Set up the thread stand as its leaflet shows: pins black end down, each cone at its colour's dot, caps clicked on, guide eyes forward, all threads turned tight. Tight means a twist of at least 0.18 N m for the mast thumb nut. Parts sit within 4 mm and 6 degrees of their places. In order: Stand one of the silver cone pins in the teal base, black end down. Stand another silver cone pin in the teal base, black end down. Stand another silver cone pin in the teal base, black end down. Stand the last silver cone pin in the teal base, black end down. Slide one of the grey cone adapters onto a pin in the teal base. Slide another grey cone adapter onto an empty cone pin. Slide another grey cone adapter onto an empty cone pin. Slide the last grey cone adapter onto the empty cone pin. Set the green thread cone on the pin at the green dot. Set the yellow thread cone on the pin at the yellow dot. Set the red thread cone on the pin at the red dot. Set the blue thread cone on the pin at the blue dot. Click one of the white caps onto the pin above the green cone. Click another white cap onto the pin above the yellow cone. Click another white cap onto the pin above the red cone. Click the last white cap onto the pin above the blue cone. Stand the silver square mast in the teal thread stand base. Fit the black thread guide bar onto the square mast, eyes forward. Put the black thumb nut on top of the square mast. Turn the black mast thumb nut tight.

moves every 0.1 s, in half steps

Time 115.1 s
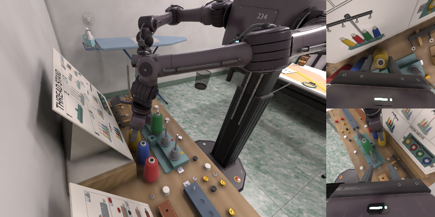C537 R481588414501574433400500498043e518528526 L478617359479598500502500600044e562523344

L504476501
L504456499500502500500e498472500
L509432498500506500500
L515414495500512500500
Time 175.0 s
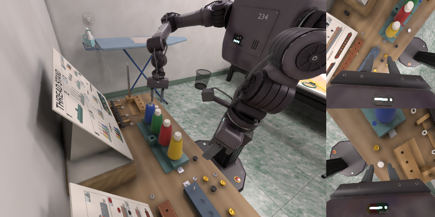C537 R499623430499598479400500502039e513537515 L537587320478597513552500586039e626506304

L503500503
hold
R502502500
R501514502
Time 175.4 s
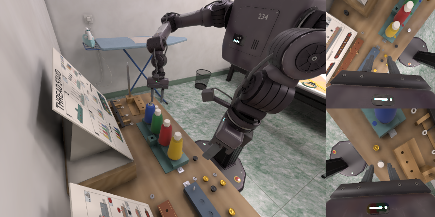C537 R499623430499598479400500502039e513537515 L537587320478597513552500585039e626506304

R499530504
R501536504
R501536502
R502532500500500500500
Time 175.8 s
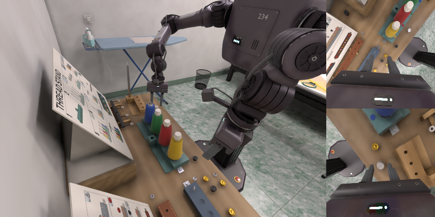C537 R499630430499598479400500502039e513539514 L537587320478597513552500585039e626506304

R502524500
R502512500
Re495496495
L501498502
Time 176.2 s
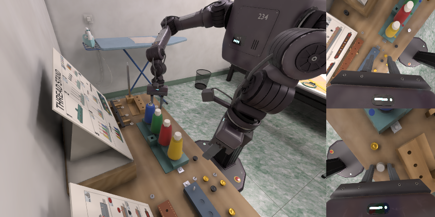C537 R499634430500598479400500502039e513540513 L537587320478597513552500585039e626507304

hold
R501498502500500500461
hold
hold
hold
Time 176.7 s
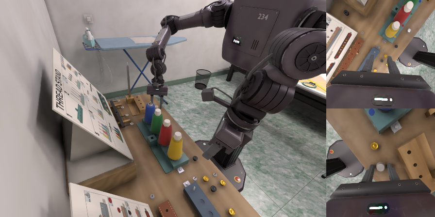C537 R499634430500598479400500502032e513540514 L537587320478597513552500585039e626506304

hold
hold
R502496500
R500480500
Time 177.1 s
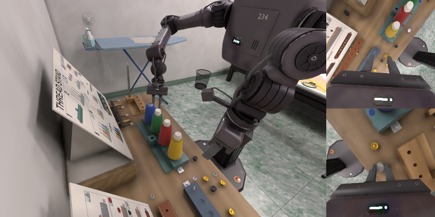C537 R499633430500598479400500502023e513540514 L537587320478597513552500585039e626507304

R500458500500502500500
R502434499500504500500
R501416496500508500500
R500404492500512500500
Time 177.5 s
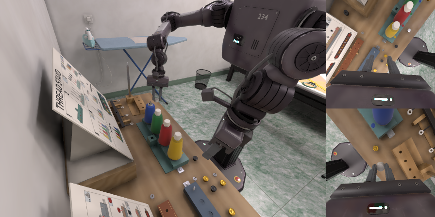C537 R498618430498598479400500507023e513536515 L537587320478597513552500585039e626507304

R497398487500514500500e486470489 L502498500
R498398483500514498500e478452478
R497400479500514498500e475436476
R496400474500516500500e475432467
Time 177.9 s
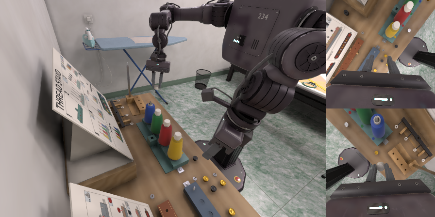C537 R497596425496598479402500518023e509525513 L537587320478597513552500586039e626506304

R495402470500518500500e478430464 Le494502501
R494404464500518500500e481426459
R494408457500516500500e483420449 Le493492503
R492418449500516500500e488420440
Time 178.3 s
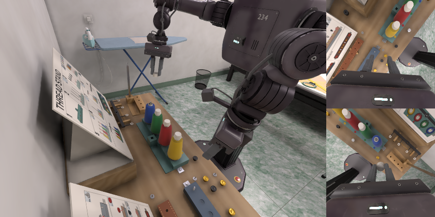C537 R496575417494598480405500530023e505509505 L537587320478597513552500585039e626506304

R490430440500516500500e493418435
R488454438500514500500e498430432
R490480440500512500500e499448434
R491510442500510500500e499464434
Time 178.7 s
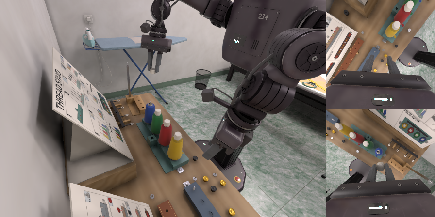C537 R493568403492598482409500540023e504494491 L537587320478597513552500585039e626505304

R490534446498510501500e501474436
R490560455498512501500e494504439
R492576465500512500500e488528448
R495580478500510500500
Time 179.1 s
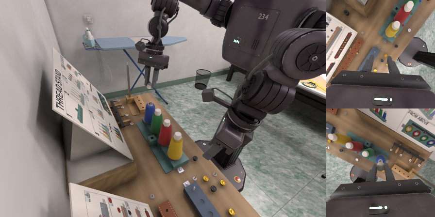C537 R491582393491598483412500548023e503493478 L537587320478597513552500585039e626505304

R498568489498508501500
R501550496498506501500
R502532500
R501516502500502500500
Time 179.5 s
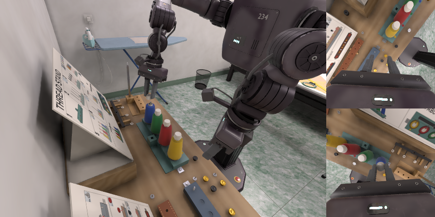C537 R491592392489598482414500551023e502499474 L537587320478597513552500585039e626505304

R501504502
hold
hold
hold
hold
R501498504
hold
R501498504
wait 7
R501500504
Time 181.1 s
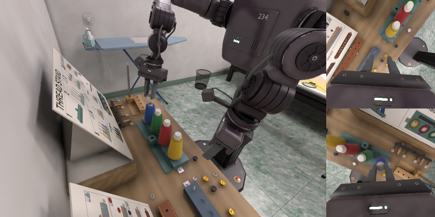C537 R491592392489598482414500552023e501500474 L537587320478597513552500585039e626505304

R503504505
R504508507
R504508507
R504508507
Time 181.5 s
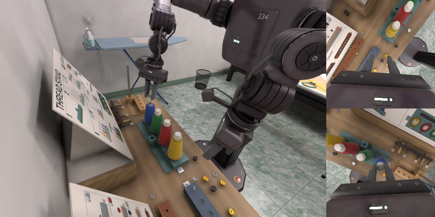C537 R491593392489598483414500552023e501500475 L537587320478597513552500585039e626506304

R504508507
R504508507
R504508507
R504508507
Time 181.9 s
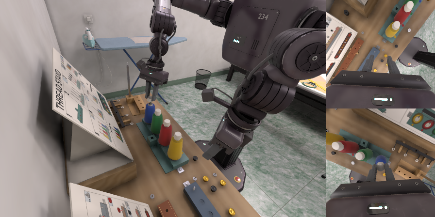C537 R492596393489598482414500552023e501502475 L537587320478597513552500585039e626505304

R503508505
R503510503
R501510502
R501508502
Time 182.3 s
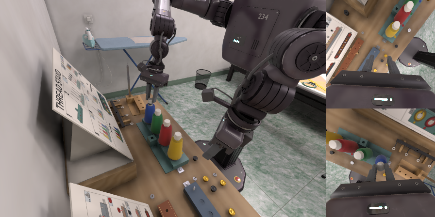C537 R492598394489598483414500552023e501503475 L537587320478597513552500585039e626506304

R501506502
R501506502
R500504502
hold
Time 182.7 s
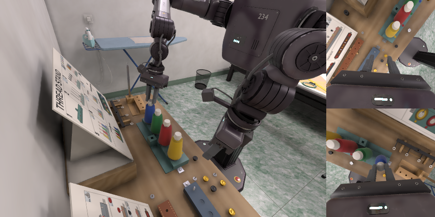C537 R492599394489598483414500552023e501504475 L537587320478597513552500585039e626505304

hold
hold
R501504502498500500500
R501510502e499504494
R501516504e500504492
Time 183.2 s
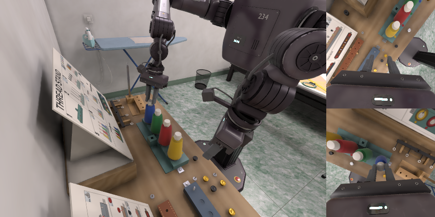C537 R492600393489598481414500552023e501504475 L537587320478597513552500585039e626505304

R501522504
R501530506
R500534508
R502534509
